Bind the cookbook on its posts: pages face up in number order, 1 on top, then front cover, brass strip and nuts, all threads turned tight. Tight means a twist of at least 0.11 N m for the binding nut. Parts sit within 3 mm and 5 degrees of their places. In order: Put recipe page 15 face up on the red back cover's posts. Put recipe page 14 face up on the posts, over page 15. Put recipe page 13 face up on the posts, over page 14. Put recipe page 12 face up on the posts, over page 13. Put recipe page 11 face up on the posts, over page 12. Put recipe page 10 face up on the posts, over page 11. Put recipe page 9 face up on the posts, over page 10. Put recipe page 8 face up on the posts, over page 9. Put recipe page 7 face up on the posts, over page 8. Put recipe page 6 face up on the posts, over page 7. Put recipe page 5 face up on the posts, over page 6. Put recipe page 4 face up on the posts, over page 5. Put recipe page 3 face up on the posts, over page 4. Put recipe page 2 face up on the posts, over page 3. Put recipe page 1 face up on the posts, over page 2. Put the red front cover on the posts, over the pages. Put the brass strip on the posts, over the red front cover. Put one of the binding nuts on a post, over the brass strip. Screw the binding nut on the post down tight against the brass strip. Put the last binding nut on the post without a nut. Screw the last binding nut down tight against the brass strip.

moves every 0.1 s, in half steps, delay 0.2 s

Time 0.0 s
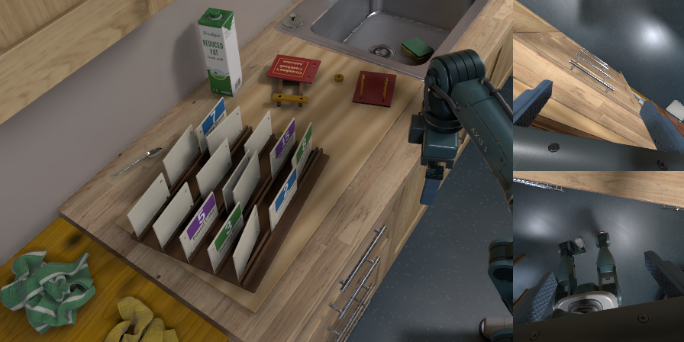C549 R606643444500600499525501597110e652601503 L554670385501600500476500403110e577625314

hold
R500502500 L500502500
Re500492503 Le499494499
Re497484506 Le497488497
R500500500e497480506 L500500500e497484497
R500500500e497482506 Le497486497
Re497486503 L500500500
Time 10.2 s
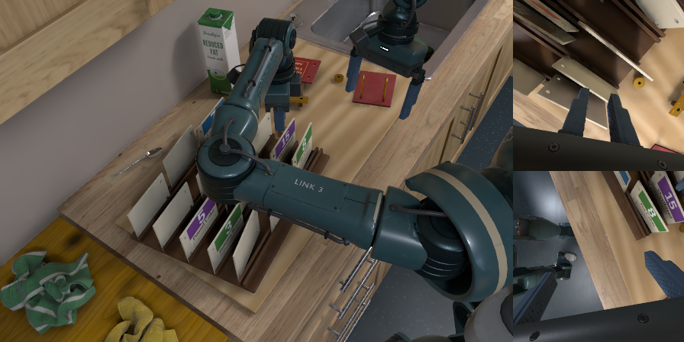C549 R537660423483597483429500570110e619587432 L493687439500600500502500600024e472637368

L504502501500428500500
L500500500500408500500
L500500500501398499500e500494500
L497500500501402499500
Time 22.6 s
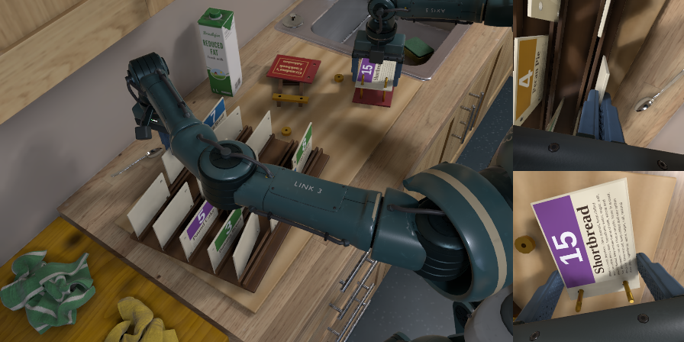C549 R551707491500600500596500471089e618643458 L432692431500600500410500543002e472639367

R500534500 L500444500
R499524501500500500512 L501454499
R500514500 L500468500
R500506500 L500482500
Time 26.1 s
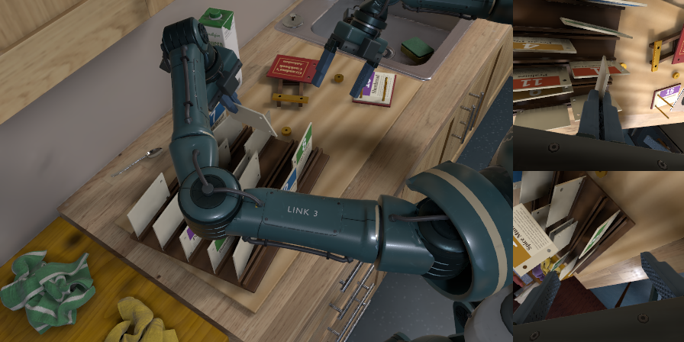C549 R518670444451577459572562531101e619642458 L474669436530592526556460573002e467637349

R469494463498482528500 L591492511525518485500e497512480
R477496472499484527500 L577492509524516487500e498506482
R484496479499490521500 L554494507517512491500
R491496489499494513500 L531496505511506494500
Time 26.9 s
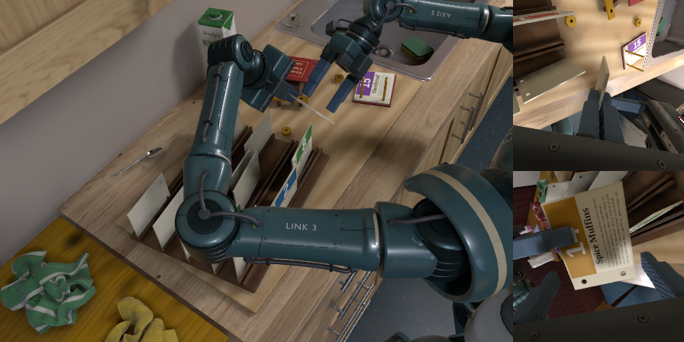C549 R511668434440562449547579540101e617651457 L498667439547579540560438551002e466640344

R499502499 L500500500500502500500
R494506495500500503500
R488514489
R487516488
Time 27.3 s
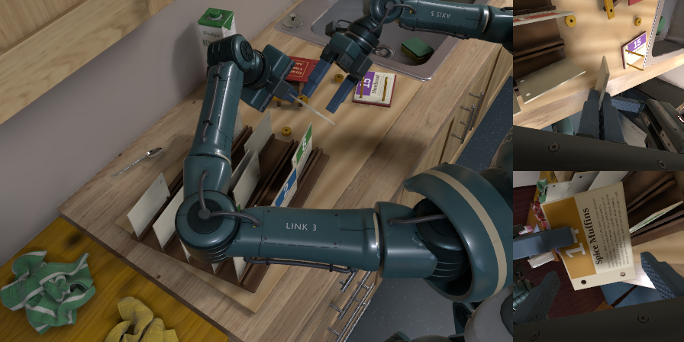C549 R510669434439561449547579540101e617651457 L498667439547579540560438551002e466640344

R487514490501500501483
R493508493
R497504497
hold
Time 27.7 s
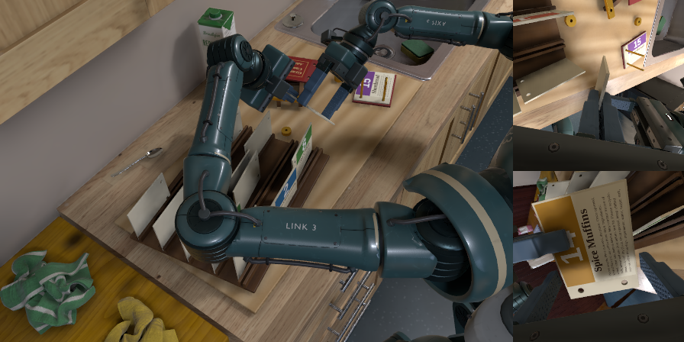C549 R507671431439561450546579540090e615653456 L498667439547579539560438551002e466640344

hold
R500500500500500500493
R500500500500500500504
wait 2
L501498501500500500511
hold
L500500500
hold
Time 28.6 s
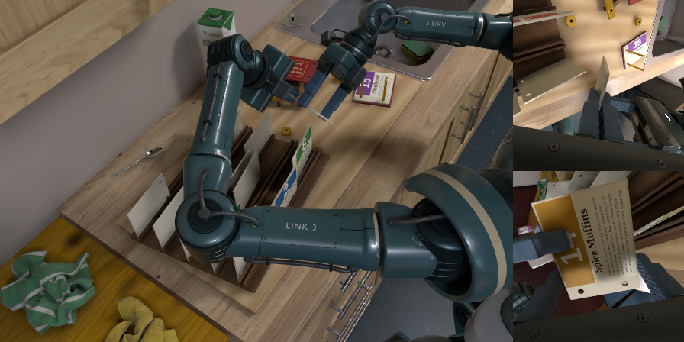C549 R507671431439561450545579540089e615653456 L498667439547579540561439551004e466640344

hold
hold
L496492496500500500511
L487480490
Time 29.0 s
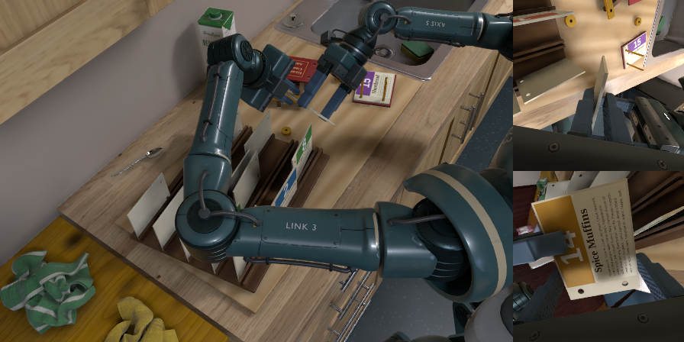C549 R507672431439561450546579540089e615653456 L498667439547579540560439551013e466640344

L475466482499498501500
L464458480493496504500
R504502504500504494500 L454472484485492510500
R507504510501508487500 L448494497478488515500
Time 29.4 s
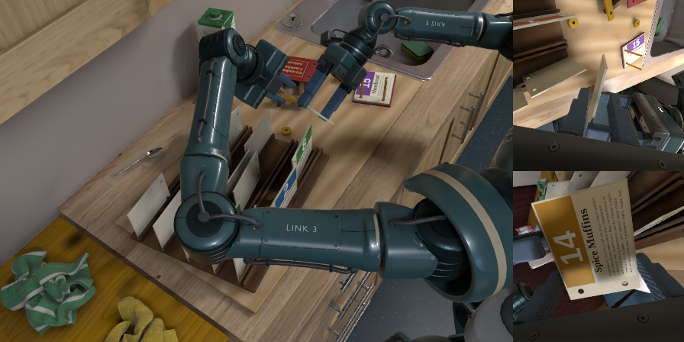C549 R507672431439561450546579540089e615653456 L494661436546580539560440552024e466639343

R513508521501512479500 L440518512475486518500
R519510529499516472500 L430534522472484521500
R527512539501518470500 L423540529472484521500
R535514547502520469500 L420544532474484522500e517484563
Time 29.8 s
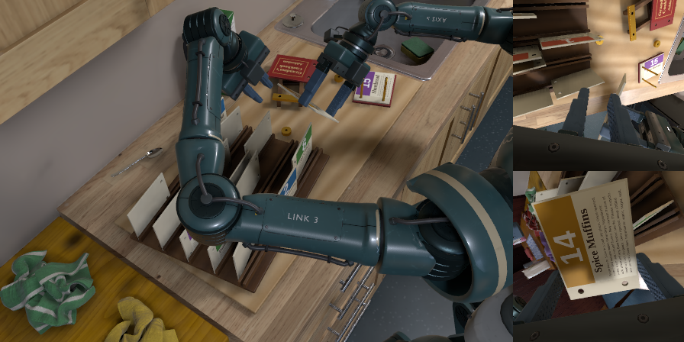C549 R510673434443568454558573537089e615650456 L482662436533590529561456566024e467636348

R541516555502520472500 L423552529475484523500
R547518564503520470500 L426560526477484525500
R552522573505522472500 L438574522478484523500
R555520579505522472500 L452578516481484523500
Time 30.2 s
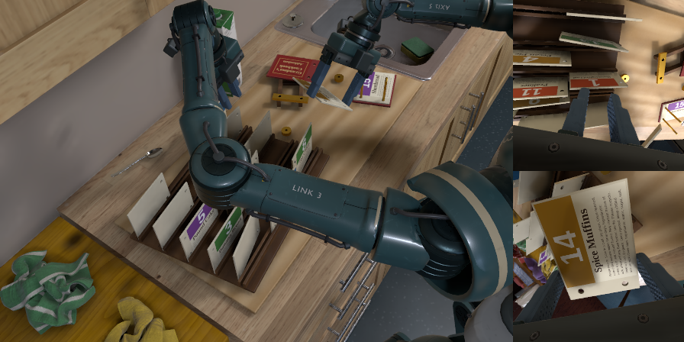C549 R518676445453580462577558527089e617644457 L465672442515598512557481580024e470633362

R558520582505522474500 L472562509486488517500
R558520582506524476500 L487540505493488510500
R559522580508524474500 L496520502497462503500
R559520580508524474500 L497506500500430500500e500496503
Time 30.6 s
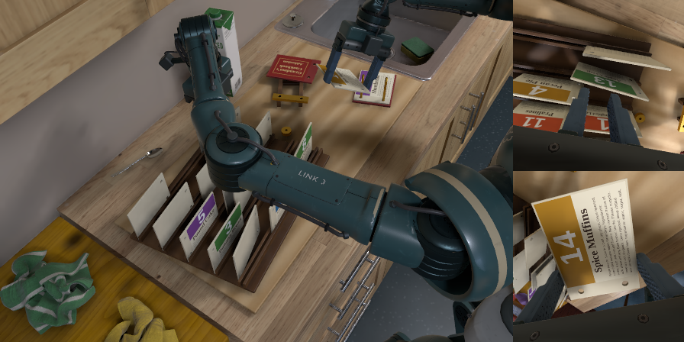C549 R530681463465590472591539514089e621640459 L456686445501600500550499587024e474636372

R553518575509524476500 L500500500500408500500
R549518568511524477500 L500498500500396500500
R541520558511526477500 L500500500500394500500
R535522550512526478500 L500500500500394500500e501494496
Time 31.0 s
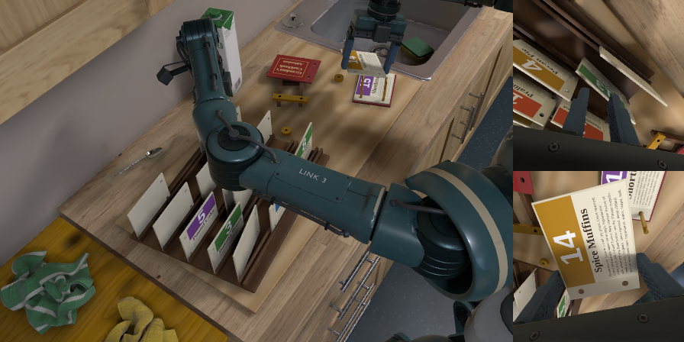C549 R543685480479596483598521498089e623637459 L456687445500600500496500600024e475636373

R528526540514526480500 L500500500500402500500
R525526532514524480500 L500500500500416500500
R518516522511520483500 L500500500501450499500
R509506514508514488500 L500500500500482500500
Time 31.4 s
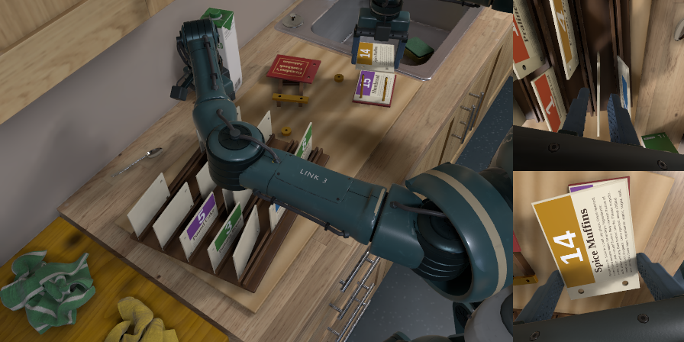C549 R550691491493600495598506479089e621637458 L456687445500600500428500570024e475636373

R504500507
R501500501501502499500
hold
hold
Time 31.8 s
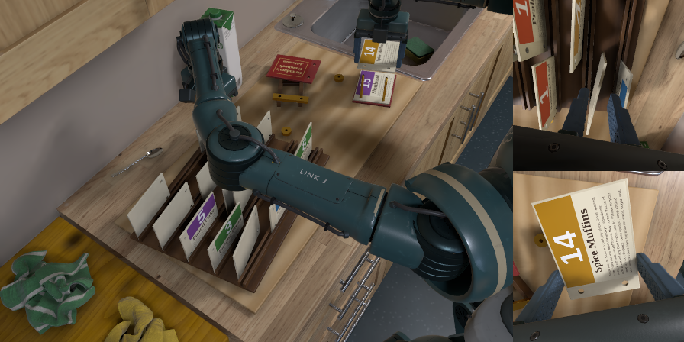C549 R552692493500600500596500471089e619636457 L456687445500600500419500558024e475636373

R498506496 L499514499500500500494
R497514492499500501500e504500501 L499528499
R495516490 L499538499
R495514490 L500542500
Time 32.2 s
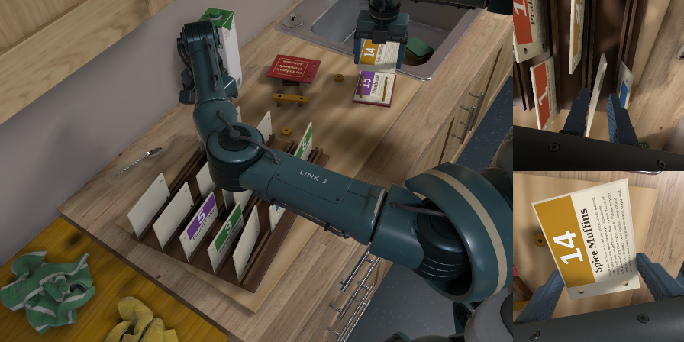C549 R552693493500600500596500471089e619636457 L456689445500600500419500558019e475637373

R498514493 L500534500
R500514500 L500520500501500499482
R500514500 L500510500
R500516500 L500504500500500500500
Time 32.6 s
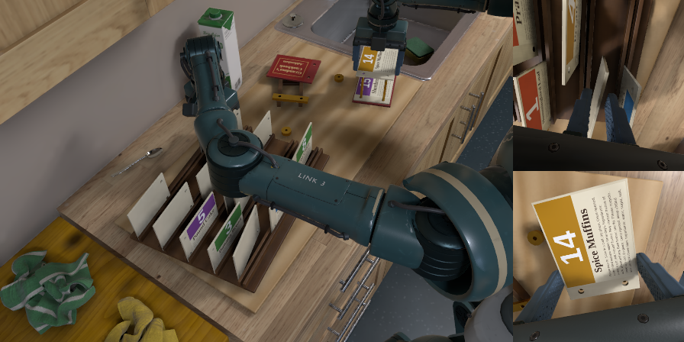C549 R551696491499600500596500471089e619637458 L456697445500600500419500558014e474640373

R500514500 L501502501
R500512500
hold
hold
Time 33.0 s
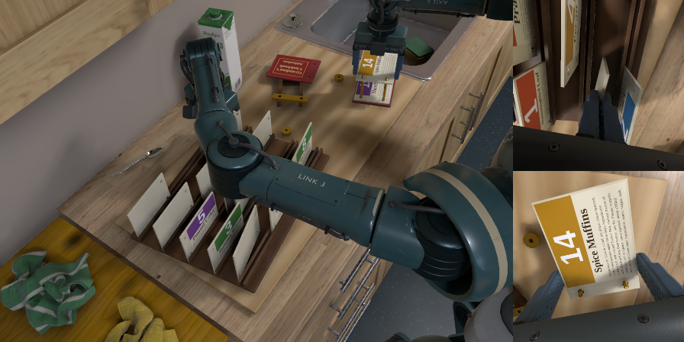C549 R551700491499600500596501471089e619639458 L456698445500600500419500558002e474641373

R499500501
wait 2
R500510500 L500496500
R500522500501500501500 L500488500
R501530501 L500472500
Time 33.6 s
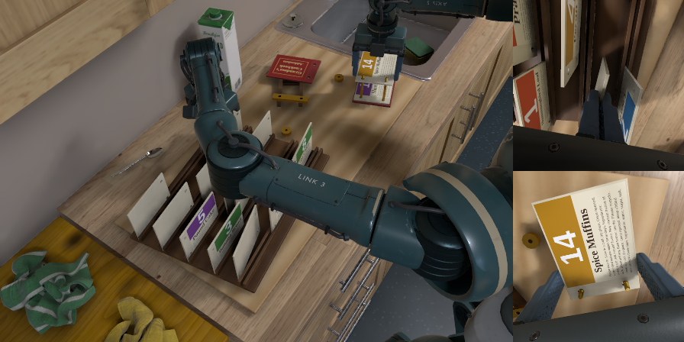C549 R551700491499600500596501471089e619639458 L456698445500600500419500558002e474641373

R503534500 L500458500
R500538500 L500446500
R500536500 L500440500
R500532500 L500444500
